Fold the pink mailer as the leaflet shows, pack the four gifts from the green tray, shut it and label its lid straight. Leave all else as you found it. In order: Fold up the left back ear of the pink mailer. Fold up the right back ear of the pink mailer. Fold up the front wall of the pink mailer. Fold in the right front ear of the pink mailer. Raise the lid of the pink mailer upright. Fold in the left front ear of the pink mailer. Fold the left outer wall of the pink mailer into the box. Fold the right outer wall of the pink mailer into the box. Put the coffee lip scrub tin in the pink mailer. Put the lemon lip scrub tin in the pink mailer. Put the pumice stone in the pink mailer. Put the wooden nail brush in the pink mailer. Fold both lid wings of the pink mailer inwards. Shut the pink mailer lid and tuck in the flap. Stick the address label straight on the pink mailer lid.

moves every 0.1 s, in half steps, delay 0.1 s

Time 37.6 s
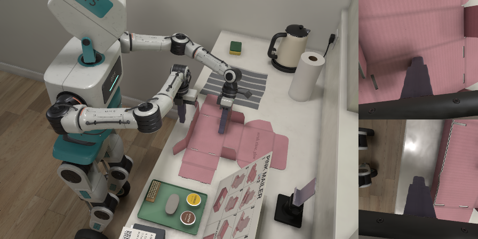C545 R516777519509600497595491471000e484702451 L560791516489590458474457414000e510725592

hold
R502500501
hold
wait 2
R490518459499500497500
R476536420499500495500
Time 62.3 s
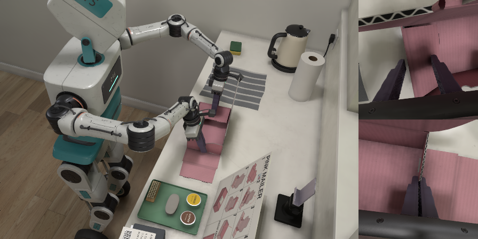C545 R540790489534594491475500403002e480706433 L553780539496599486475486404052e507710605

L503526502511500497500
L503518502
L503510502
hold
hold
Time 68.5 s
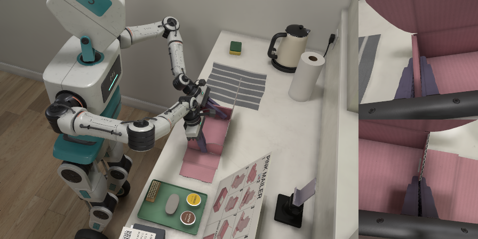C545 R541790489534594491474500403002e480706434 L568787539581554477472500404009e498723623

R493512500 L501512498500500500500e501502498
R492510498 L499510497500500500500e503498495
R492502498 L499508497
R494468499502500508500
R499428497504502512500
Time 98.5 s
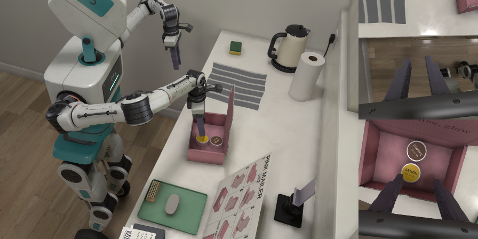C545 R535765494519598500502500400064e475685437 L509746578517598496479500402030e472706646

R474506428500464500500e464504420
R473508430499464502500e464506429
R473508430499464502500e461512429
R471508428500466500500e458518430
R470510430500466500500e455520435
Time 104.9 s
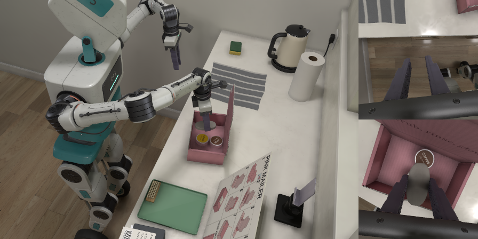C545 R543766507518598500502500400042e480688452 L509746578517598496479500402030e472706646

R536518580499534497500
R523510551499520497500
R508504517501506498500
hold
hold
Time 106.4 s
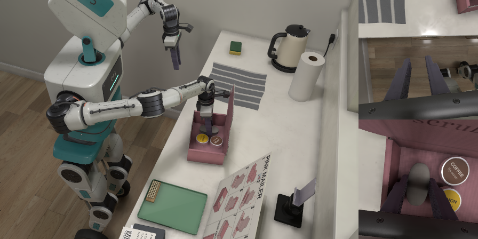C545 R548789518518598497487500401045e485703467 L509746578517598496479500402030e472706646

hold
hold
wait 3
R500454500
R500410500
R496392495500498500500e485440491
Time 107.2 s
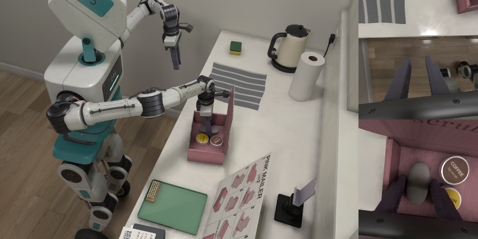C545 R548783518518598497486500401051e484698467 L509746578517598496479500402030e472706646

R489402487500492500500
R473434463500482500500
R457470439500470500500
R450492428500464500500e475470396
R447502426499464502500e470480400
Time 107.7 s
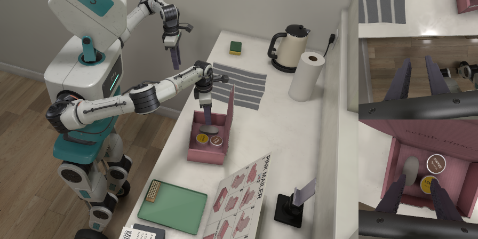C545 R541765508519598501504500400051e479686448 L509746578517598496479500402030e472706646

R446508427499464502500e468492403
R446508427499462502500e462498404
R446508427499462502500e458502411
R446508427499464502500e454506414
R446508427501464503500e449510418
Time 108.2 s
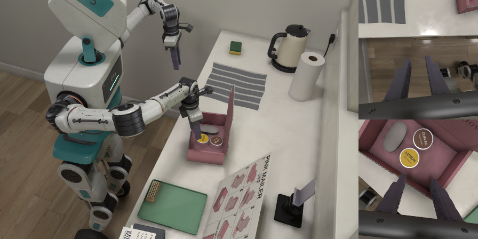C545 R526766488518598507538500408051e468685422 L509746578517598496479500402030e472706646

R448506428501464503500
R448506428499464502500
R446506427499464502500
R446508427499464502500
R446506427499464502497e432526442
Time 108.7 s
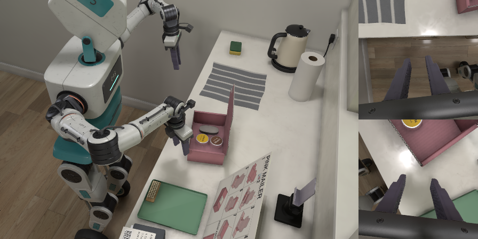C545 R511768468514598513568500426051e450691402 L509746578517598496479500402030e472706646

R446506427499464502500e428522449
R448506428499462502497
R448508428499462502500
R446508427500464500500
R446506427498464499500
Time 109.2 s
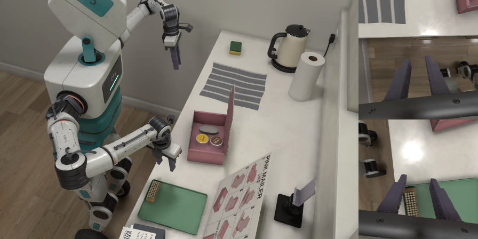C545 R497770448508598518589501454048e429700389 L509746578517598496479500402030e472706646

R450506432497466501500
R468504460499478502500
hold
hold
hold
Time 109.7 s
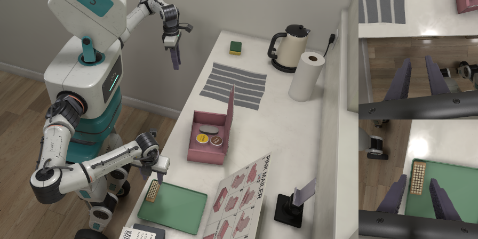C545 R488771437505598519596500473048e420705386 L509746578517598496479500402030e472706646

R499538497
R496574495500498500500e503514499
R497578498e503510499
R500560500
R499532502
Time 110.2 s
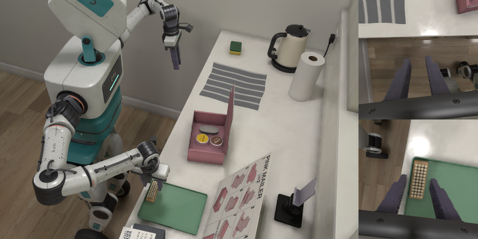C545 R487785436504598519596501474048e421707386 L509746578517598496479500402030e472706646

R500510500
hold
R500500500500500500472
hold
hold
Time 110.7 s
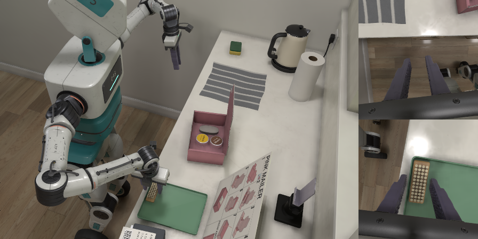C545 R487787437505598519596501474048e421708386 L509746578517598496479500402030e472706646

hold
hold
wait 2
R498500499500500500492
hold
hold
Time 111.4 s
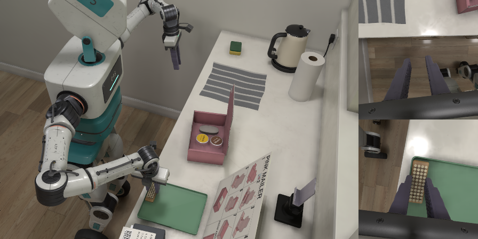C545 R487787436505598519596500474026e421708386 L509746578517598496479500402030e472706646

hold
R506456506500504500500
R513416513500508500500
R527420526500520500500
R541444537499532502500
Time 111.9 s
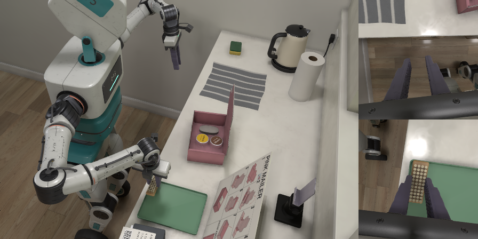C545 R490774439507598518594500466026e423704387 L508746578517598496479500402030e472706646

R548460541499536502500
R548466543500536500500e551458524
R548468543501536498500e549458527
R548468543501536498500e549468527
R548470543501536498500e550468533
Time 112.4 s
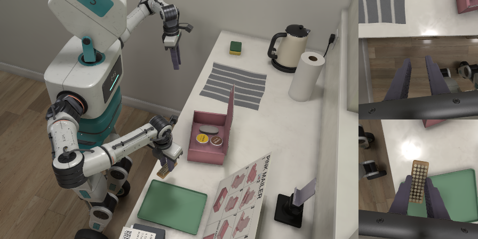C545 R504764451512598514577500436026e438694394 L509746578517598496479500402030e472706646

R548474543500536500500e551470536
R548480543500538500500e551472540
R548486543501538498500
R550490545499536497500
R550496545500536500500
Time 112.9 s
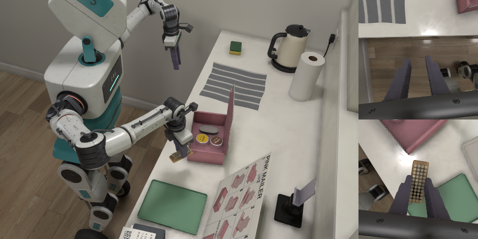C545 R517759463516598509550500413026e452686405 L509746578517598496479500402030e472706646

R552504546500536500500
R552508546501536498500
R550514545501536498500e546488559
R552516546501536498500
R552518546499536497500
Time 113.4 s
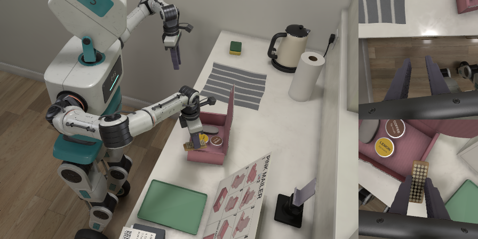C545 R531762476518598503517500401026e466683422 L509746578517598496479500402030e472706646

R552520546498536499500
R552520546500536500500
R548518543501534498500
R529510525501522498500
R509502508
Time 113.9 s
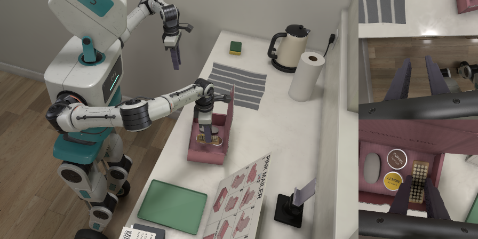C545 R543767487518598497487499401026e477687439 L509746578517598496479500402030e472706646

hold
hold
hold
hold
R500536500e505510503
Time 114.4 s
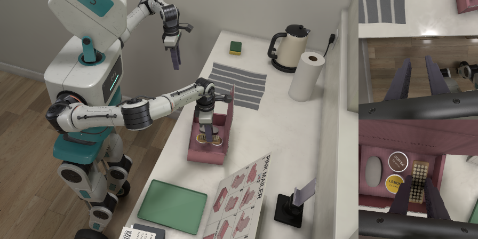C545 R544767487518598498487500401026e477687439 L509746578517598496479500402030e472706646

R500572500e512526503
R500584500e513534501
R501574498
R498556499
R500536500498500499515
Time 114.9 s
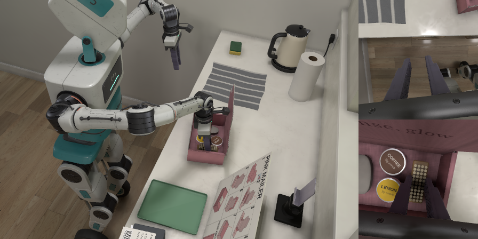C545 R544786487518598498487500401026e480695439 L509746578517598496479500402030e472706646

R500516500
hold
hold
hold
hold
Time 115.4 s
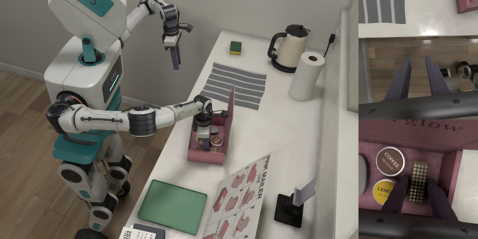C545 R544788487519598497487499401041e480696440 L509746578517598496479500402030e472706646

R500500500
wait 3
R500456500 L523502488503516502500
R500412500e483456494 L545504476507532504500
R501398494501494498500e477450488 L553504471508536507500
R499408486504488498500e476460478 L553504471507536504500e542484465
R499434474505480496500 L553504471507538504500
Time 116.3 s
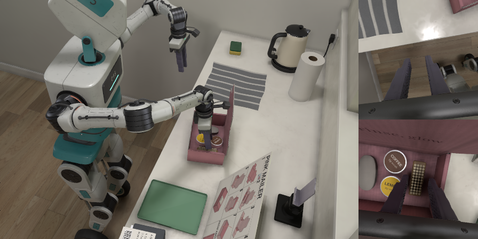C545 R544770486520598498490500401041e475687436 L518747573512599497458503409030e482703639

R500462465504470493497 L553502471505538503500
R500484458505466491500 L554504472505536503500
R502490459507466492500 L554504472507536504500
R500492458507466492500 L553504471507536504500
R500494458505466491500 L553504471507536504500
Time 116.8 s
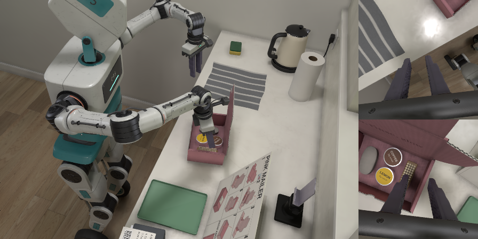C545 R544762476525596510519505402038e468688420 L532748565507600500429505430030e494701627

R500494458505468491500 L553504471506538501500
R502494459505468491500e474518458 L553504471506538501500
R501494461504466493500e475518464 L553504471507536504500
R501494461504466493497e477526465 L553504471507536504500
R501494461507466492500e479526469 L553506474507538504500
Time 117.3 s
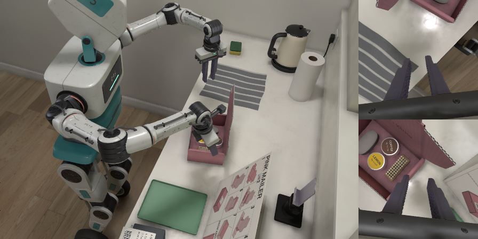C545 R544760464527593523549507413035e461694409 L547749557503600504409504459030e503700611

R502494462507466492500 L553504474505538503500
R503492464505466491500 L553504471506536501500
R504494467505466491500 L553504471508536502500
R508494472505466491500 L554504472507538504500
R511496474505466491497 L551504475505534503500
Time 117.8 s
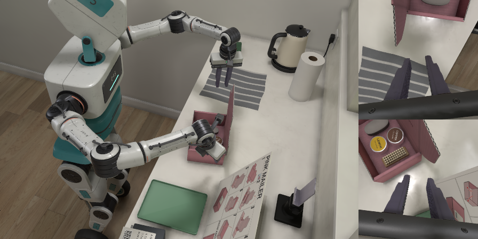C545 R544758454524589537575507434035e458701404 L561750550500599510400501493030e509700591

R512496479505466491500 L531502484504522500500
R514496488505466491500 L510500495501508498500
R522496499505466491496
R529500510505466491500 L502500501
R534502518505466491500
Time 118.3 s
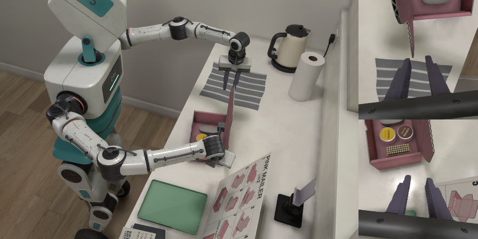C545 R549757451517585549592504462031e465707409 L567751547501599512400500506030e509700585

R532500520505468491500
R521500512503480495500
hold
hold
hold
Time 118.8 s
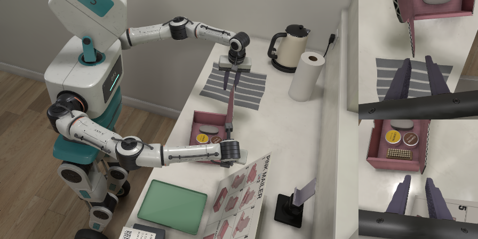C545 R554757455511583555598501480031e472709418 L567751547501599512400500506030e509700585

hold
hold
R503500518500500500497e498492503 L498500480500500500497
R508500537500500500495 L496500460500500500496e500492465
R508500545 L495500450
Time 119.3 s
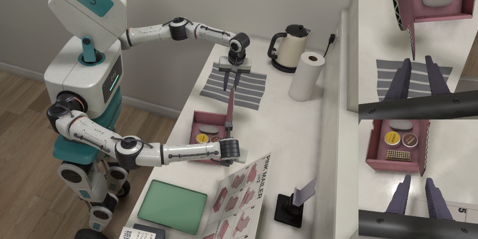C545 R555757458511583555598500480031e473708419 L567751543501599512400500506030e509699581

R508500540 L496498456
R505500526 L498500473
hold
hold
R500500500500500500492 L500500500500500500492
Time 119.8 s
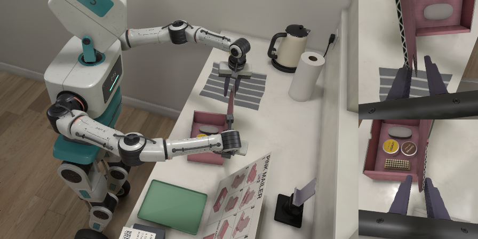C545 R556757464511583555598500480026e474708421 L566751536501599512400500506026e509699575

hold
R500500500500500500492 L500500500500500500492
hold
R500500500500500500496 L500500500500500500496
hold
